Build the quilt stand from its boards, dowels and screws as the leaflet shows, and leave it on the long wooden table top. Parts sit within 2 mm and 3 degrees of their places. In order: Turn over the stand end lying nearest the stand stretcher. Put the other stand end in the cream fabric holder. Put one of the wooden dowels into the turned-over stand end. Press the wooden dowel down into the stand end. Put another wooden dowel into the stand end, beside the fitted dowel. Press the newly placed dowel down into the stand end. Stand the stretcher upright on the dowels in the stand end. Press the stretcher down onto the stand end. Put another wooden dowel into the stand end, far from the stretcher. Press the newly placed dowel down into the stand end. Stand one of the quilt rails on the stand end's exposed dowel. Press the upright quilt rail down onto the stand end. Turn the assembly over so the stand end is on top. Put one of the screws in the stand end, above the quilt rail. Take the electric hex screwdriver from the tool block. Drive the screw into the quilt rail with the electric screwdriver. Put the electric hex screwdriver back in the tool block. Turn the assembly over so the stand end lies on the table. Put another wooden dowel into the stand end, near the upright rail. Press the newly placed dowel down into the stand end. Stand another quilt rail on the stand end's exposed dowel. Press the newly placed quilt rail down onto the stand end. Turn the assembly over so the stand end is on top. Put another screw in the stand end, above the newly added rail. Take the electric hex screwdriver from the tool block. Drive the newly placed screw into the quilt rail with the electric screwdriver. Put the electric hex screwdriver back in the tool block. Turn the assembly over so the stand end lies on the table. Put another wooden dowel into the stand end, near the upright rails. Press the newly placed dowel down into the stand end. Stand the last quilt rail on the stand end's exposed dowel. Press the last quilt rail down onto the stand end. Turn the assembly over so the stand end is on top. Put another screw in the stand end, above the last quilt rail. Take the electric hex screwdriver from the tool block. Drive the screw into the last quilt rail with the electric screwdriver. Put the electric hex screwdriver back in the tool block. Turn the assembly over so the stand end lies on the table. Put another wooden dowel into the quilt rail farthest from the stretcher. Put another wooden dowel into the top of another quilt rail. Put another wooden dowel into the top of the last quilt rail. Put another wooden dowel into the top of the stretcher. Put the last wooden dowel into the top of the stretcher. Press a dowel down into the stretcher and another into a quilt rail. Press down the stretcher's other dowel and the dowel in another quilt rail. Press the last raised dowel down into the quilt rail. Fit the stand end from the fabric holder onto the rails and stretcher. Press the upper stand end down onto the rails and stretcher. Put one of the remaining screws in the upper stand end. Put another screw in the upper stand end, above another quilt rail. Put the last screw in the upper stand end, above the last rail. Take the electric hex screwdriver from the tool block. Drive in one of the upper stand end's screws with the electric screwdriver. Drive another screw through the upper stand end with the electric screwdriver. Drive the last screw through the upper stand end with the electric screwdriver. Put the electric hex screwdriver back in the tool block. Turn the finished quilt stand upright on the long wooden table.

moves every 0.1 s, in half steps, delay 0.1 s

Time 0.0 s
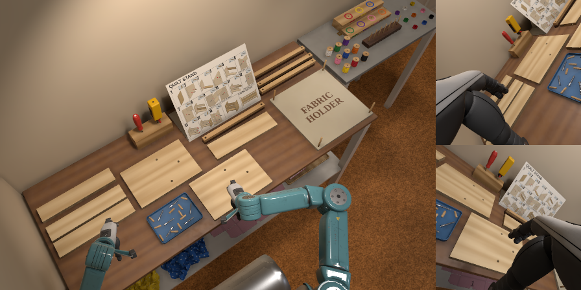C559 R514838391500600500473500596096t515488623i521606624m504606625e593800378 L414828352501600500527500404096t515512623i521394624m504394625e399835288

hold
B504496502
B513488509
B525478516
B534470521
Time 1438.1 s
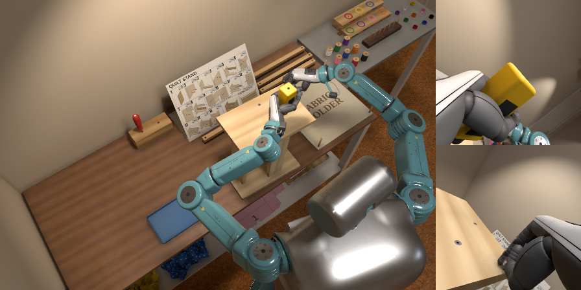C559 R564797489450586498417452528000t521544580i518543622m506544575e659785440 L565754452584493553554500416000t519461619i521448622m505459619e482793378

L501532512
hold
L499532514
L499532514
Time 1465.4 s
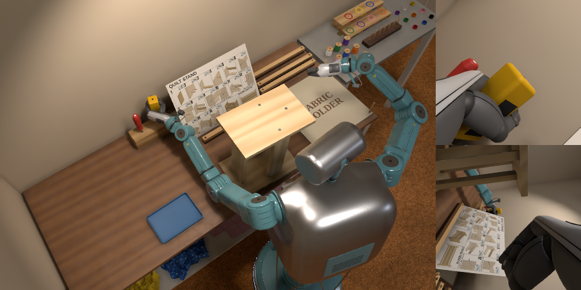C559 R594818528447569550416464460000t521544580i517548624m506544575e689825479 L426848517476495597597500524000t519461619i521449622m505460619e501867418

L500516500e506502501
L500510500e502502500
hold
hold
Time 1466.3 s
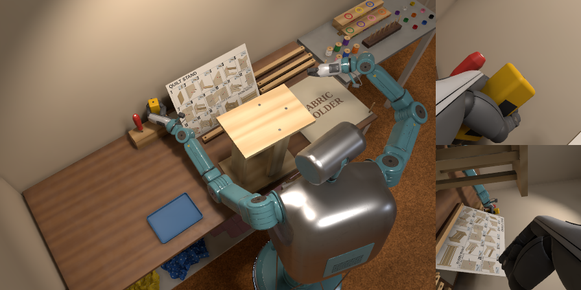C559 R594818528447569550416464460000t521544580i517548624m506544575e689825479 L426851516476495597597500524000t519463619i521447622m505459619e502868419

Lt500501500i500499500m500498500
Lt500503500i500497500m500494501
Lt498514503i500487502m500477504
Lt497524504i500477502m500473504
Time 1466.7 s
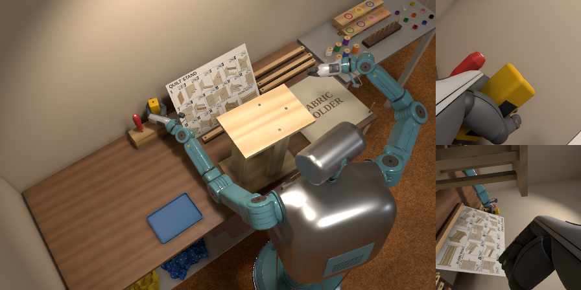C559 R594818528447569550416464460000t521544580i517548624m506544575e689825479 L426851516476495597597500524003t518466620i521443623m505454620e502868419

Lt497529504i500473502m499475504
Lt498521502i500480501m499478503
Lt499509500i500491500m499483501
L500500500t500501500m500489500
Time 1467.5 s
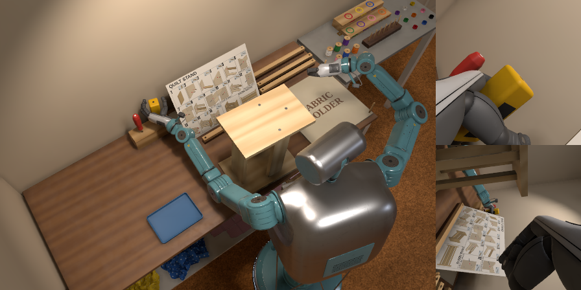C559 R594818528447569550416464460000t521544580i517548624m506544575e689825479 L426851517476495597597500524064t515493624i521414625m504414625e502868419

L504498480500500498500
L504486480
L503466486
L504450494
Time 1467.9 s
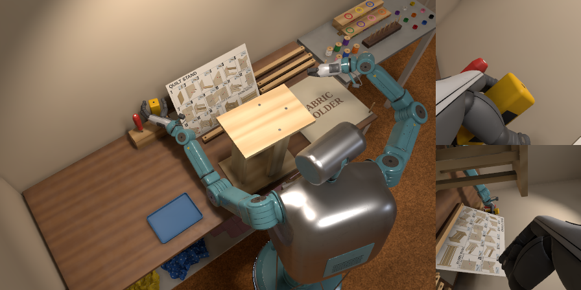C559 R594818528447569550416464460000t521544580i517548624m506544575e689825479 L427846513476495597597499524064t515493624i521414625m504414625e500870415

L500438498
L500434500e474478502
L500436500e476476502
L502444500e482480504
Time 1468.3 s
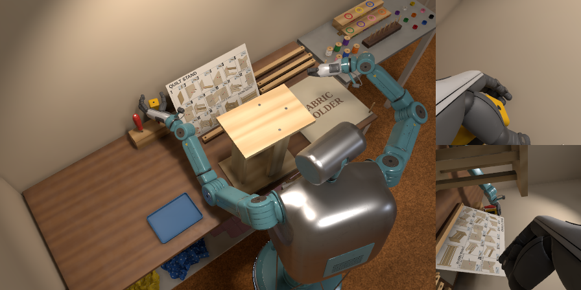C559 R594817527447569550416464460000t521544580i517548624m506544575e689825479 L427835513476495597597499524064t515493624i521414625m504414625e495866415

L500454500e485482507
L500468500
L498478500
L500488500
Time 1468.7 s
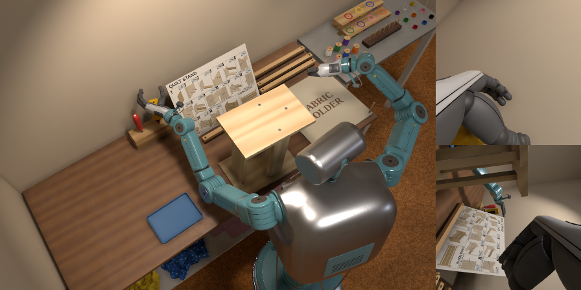C559 R594818527447569550416464460000t521544580i517548624m506544575e689825479 L427827513476495597597499524064t515493624i521414625m504414625e493863416

L500496500
hold
hold
R501496506496502506500 L506494482
R505494512491502511500 L513484463
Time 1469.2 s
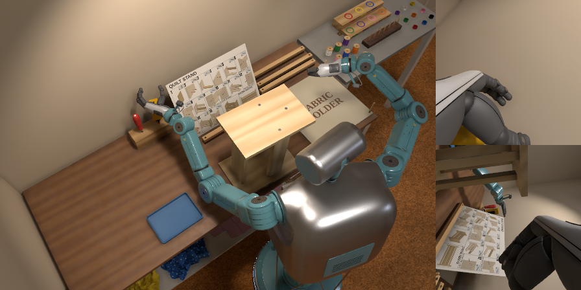C559 R594817528446569549416462461000t521544580i517548624m506544575e689826479 L427826512476495597597499524064t515493624i521414625m504414625e493863415

R508492519486504519500 L519476443
R510490523484506525500 L524472432e483522446
R510488527480506528500 L522472426498508500500
R512486529477506530500 L518474425496516500500
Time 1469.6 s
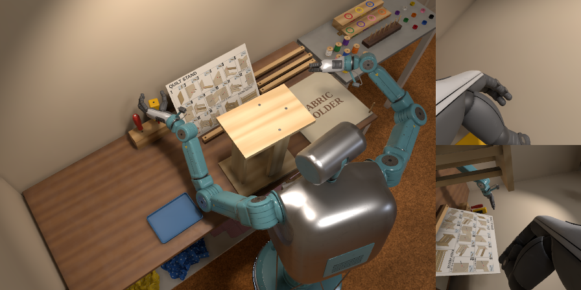C559 R595815532437565543422445469000t521544580i517548624m506544575e689829478 L432821498478496597598499522064t515493624i521414625m504414625e489868405

R509488531477508532500 L510480431492524499500
R511488531477508532500 L505486436488530499500
R512488529477508532500 L505488440488534499500
R512488529477508530500 L505490442488536499500
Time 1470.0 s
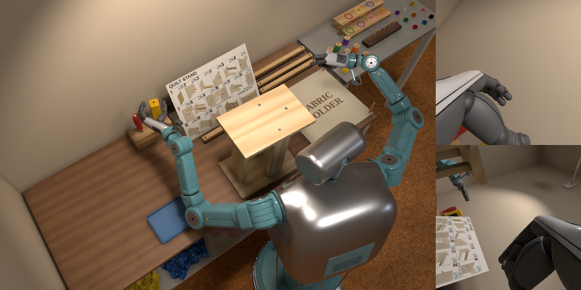C559 R597812538425555536436424484000t521544580i517548624m506544575e688834478 L434817484498503600600499502064t515493624i521414625m504414625e478864385

R510490529477508530500 L503490442488536499500
R510488529477506532500 L503490442488536497500
R511488531479508532500 L505490442488536497500
R511490531479508530500 L505490444488536497500
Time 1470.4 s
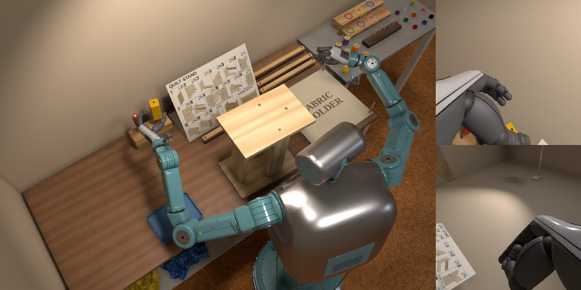C559 R599809544416543532455411501000t521544580i517548624m506544575e686840477 L436816472523511597597498477064t515493624i521414625m504414625e470851363

R510490529477508530500 L505488444488536497500
R510490529477506532500 L505488446488536497500
R510490529477508532500 L505488446488536499500
R508490529477508532500 L505488444488536499500
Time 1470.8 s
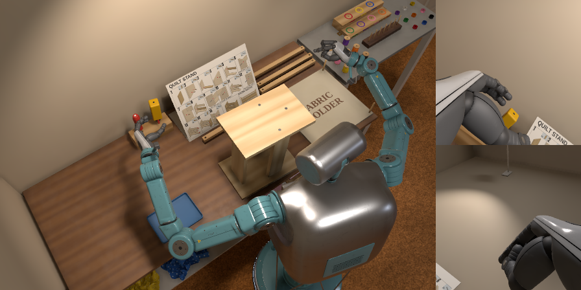C559 R601806550409528531476404518000t521544580i517548624m506544575e682845477 L438813460547518587588494454064t515493624i521414625m504414625e469844355

R510488527477508530500 L507488444488536499500
R510488529477508530500 L507490444488536499500
R508488529477508532500 L505490446488536499500
R508490527477506532500 L505488446488534499500
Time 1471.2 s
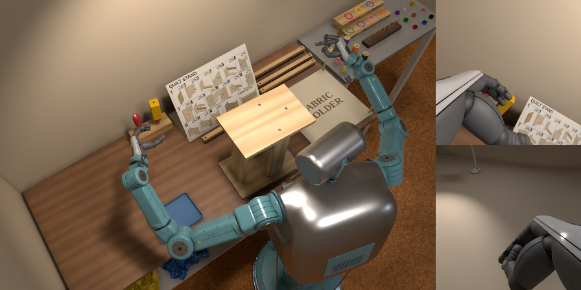C559 R603803557406512532500406535000t521544580i517548624m506544575e678850477 L440811448567524570574488433064t515493624i521414625m504414625e467840356

R508490527477506530500 L505490446488534499500
R510490527479508530500 L507490446488534499500
R508490525481508529500 L506492452490530499500
R504492518484506523500 L505492462492524499500
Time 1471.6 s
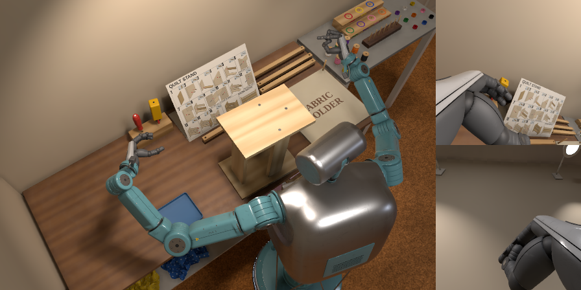C559 R605800563407496536523416549000t521544580i517548624m506544575e673854477 L442809435583529549554482418064t515493624i521414625m504414625e465832356

R503494512489504515500 L502494474494518499500
R501498508493502509500 L502496482496512500500
hold
R500500502 L500500498
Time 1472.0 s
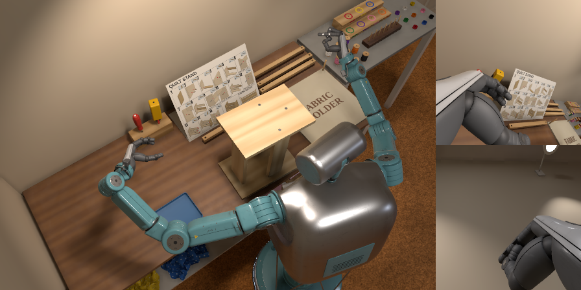C559 R605799564408492538529420553000t521544580i517548624m506544575e670855477 L442808432586530542548480415064t515493624i521414625m504414625e464827356

hold
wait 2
R500494500 L500498500
R502484498e502484498 L500488498e500488500
R502470496e504468496 L500472498e500474502
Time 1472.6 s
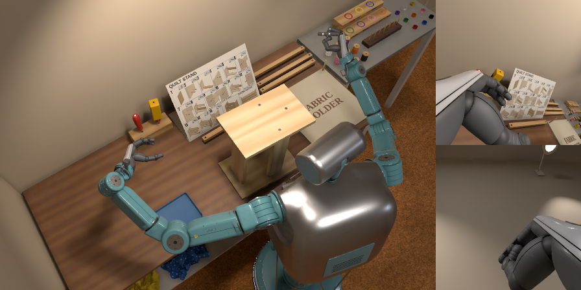C559 R605798564408492538528420553000t521544580i517548624m506544575e670854477 L442807432586530542548480415064t515493624i521414625m504414625e464826356

R502458496e504452494 L502458496e502462500
R500450498e504442496 L502452498e502452500
R500446498e502438496 L500450500e502446498
R500452500e501442494 L498450500e502446498
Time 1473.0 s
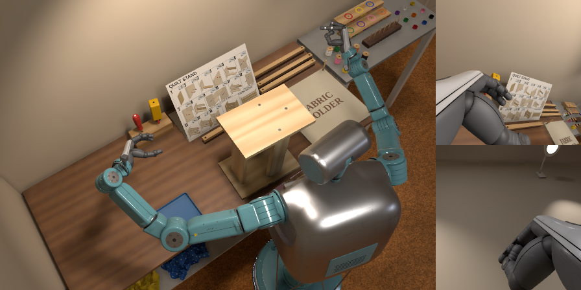C559 R606786563408492538528420552000t521544580i517548624m506544575e671842476 L443796431586530542548480415064t515493624i521414625m504414625e464816356

R500456500e499446494 L498454500e502452500
R498460500e499448494 L498458500e502458502
R498458500e499446494 L500460500e502460504
R500458500e499446494 L500458500e501460506
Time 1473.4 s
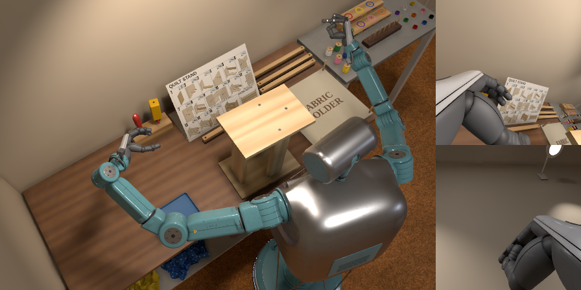C559 R606778563408492538529420552000t521544580i517548624m506544575e671831475 L443788431586530542548480415064t515493624i521414625m504414625e465807356

R500458500e499446494 L500458500e501462508
R500460502e496448496 L500458502e501462508
R500460502e496448496 L500460502e501462508
R500458502e498446496 L498458502e501462512
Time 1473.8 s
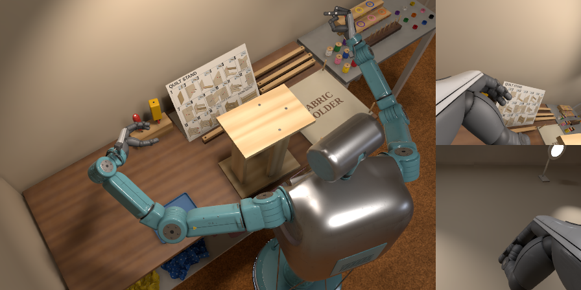C559 R605768564408492538528420552000t521544580i517548624m506544575e670820474 L443778431586530542548480415064t515493624i521414625m504414625e465798358

R500458500e498448496 L500458500e503462512
R500462502e498448496 L500460502e503462512
R500466502e498450496 L500462502e503464510
R500470502e499454494 L500470502e503468508
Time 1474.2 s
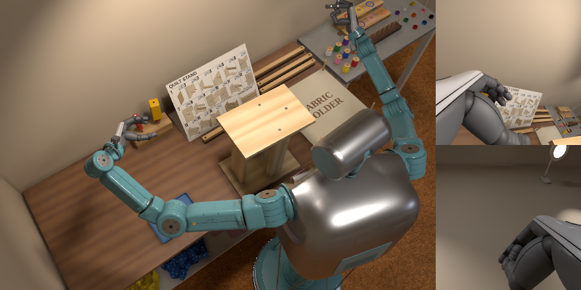C559 R605760564408492538528420552000t521544580i517548624m506544575e670809473 L443770432586530542548480415064t515493624i521414625m504414625e466791360

R498484502e498466496 L500482502e503480508
Re500484498 Le501494508
hold
hold
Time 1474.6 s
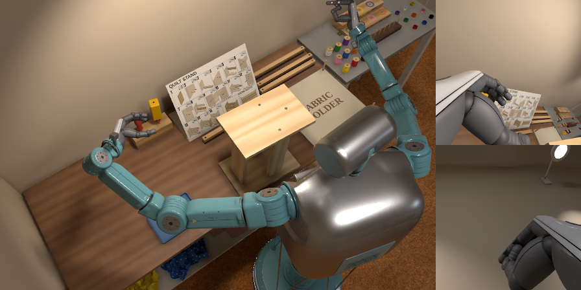C559 R605760564408492538528420553000t521544580i517548624m506544575e670805472 L442769432586530542548480415064t515493624i521414625m504414625e466789361

hold
L500498498
hold
B496505501
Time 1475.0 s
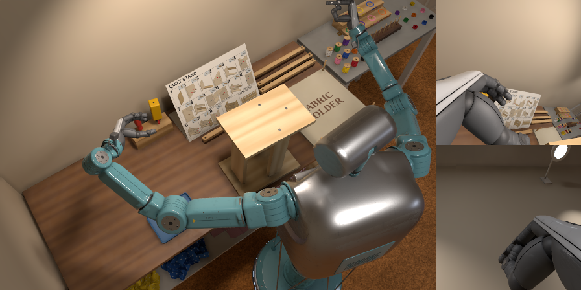C559 R605759564408492538528420552000t521544580i517548624m506544575e670804473 L442769432586530542548480415064t515493624i521414625m504414625e466789361

B488516502
B478528503
R493492489500500500500 B471537503
B467543504
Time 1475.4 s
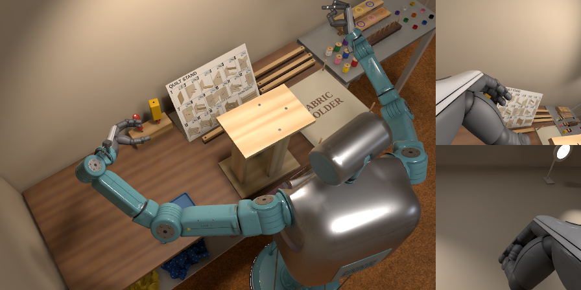C559 R597759553407492537528420553000t521544580i517548624m506544575e662804462 L435769419586530542549480415064t515493624i521414625m504414625e459789349

B466544505
B469540504
B475532503
B484521502
